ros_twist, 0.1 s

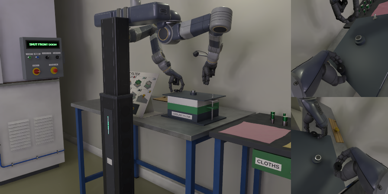R 373 -242 1078, 0 0 -100, 65 76 0, 23, tips 15 25 125, 24 64 126, 6 64 125, -10 43 56, -22 42 51. L 317 -52 1018, -1 0 -100, -90 43 1, 45, tips 15 -17 124, 24 -76 125, 6 -77 126, -10 -40 66, -22 -39 59. Base. Camera -962 -1181 1270, 66 73 -17, 74 -67 -1

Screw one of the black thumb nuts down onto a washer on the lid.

right_twist: {linear: {x: 0.000, y: 0.000, z: 0.000}, angular: {x: 0.00, y: 0.00, z: 0.00}}
right_gripper: {position: 0.008}
right_thumb: {thumb_x: 0.000, thumb_y: 0.000, thumb_z: 0.000}
right_index: {index_x: 0.000, index_y: 0.000, index_z: 0.000}
right_middle: {middle_x: 0.000, middle_y: 0.000, middle_z: 0.000}
right_ring: {ring_x: 0.000, ring_y: 0.000, ring_z: 0.000}
right_little: {little_x: 0.000, little_y: 0.000, little_z: 0.000}
left_twist: {linear: {x: -0.003, y: 0.004, z: -0.003}, angular: {x: 0.03, y: -0.02, z: 1.28}}
left_gripper: {position: 0.045}
left_thumb: {thumb_x: 0.000, thumb_y: 0.000, thumb_z: 0.000}
left_index: {index_x: 0.000, index_y: 0.000, index_z: 0.000}
left_middle: {middle_x: 0.000, middle_y: 0.000, middle_z: 0.000}
left_ring: {ring_x: 0.000, ring_y: 0.000, ring_z: 0.000}
left_little: {little_x: 0.000, little_y: 0.000, little_z: 0.000}
cmd_vel: {linear: {x: 0.000, y: 0.000}, angular: {z: 0.00}}
